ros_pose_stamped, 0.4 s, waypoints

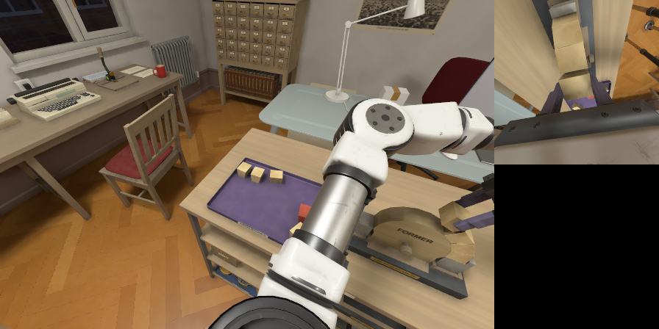R 624 -385 219, 8 33 -94, -97 22 0, 49. Base. Camera 250 21 617, 70 19 -68, 26 -97 0
pose: {position: {x: 0.6243, y: -0.3852, z: 0.2186}, orientation: {x: -0.614, y: 0.770, z: 0.107, w: 0.136}}
gripper: {position: 0.0494}
base: {forward: 0.0000, left: 0.0000, turn_left: 0.000}

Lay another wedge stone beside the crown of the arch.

pose: {position: {x: 0.6241, y: -0.3842, z: 0.2114}, orientation: {x: -0.613, y: 0.771, z: 0.107, w: 0.134}}
gripper: {position: 0.0376}
base: {forward: -0.0001, left: 0.0001, turn_left: 0.000}
